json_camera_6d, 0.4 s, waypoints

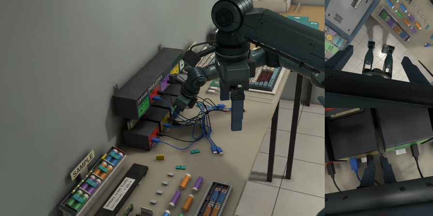R 54 22 1593, -35 65 67, 42 -53 73, 18. L 142 2 837, 7 85 52, -6 -52 85, 110. Base. Camera 915, -7 -85 -52
{"right": {"position": [0.054, 0.022, 1.593], "rotation": [-0.836, -0.542, 0.088, 0.422, -0.532, 0.734], "gripper": 0.018}, "left": {"position": [0.142, 0.002, 0.837], "rotation": [-0.996, 0.089, -0.012, -0.056, -0.518, 0.854], "gripper": 0.110}, "base": [0.000, 0.000, 0.000]}

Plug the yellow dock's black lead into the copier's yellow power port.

{"right": {"position": [0.031, 0.033, 1.578], "rotation": [-0.816, -0.574, 0.068, 0.405, -0.485, 0.775], "gripper": 0.021}, "left": {"position": [0.140, 0.004, 0.836], "rotation": [-0.996, 0.091, -0.011, -0.057, -0.519, 0.853], "gripper": 0.110}, "base": [0.000, 0.000, 0.003]}
